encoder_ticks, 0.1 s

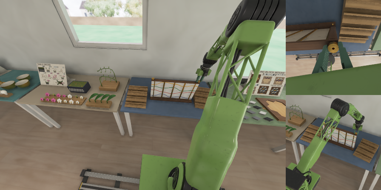R joints 18 40 94 0 46 151, 860 -264 1014, 0 0 -100, 19 -98 0, 28. Torso joints 663. Base. Camera 21 204 1588, 71 8 -70, 11 -99 0
2257,2503,3117,2052,2570,3761,28,663,0,0,2048

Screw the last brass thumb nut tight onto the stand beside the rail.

2257,2504,3118,2051,2569,3877,19,663,0,0,2048
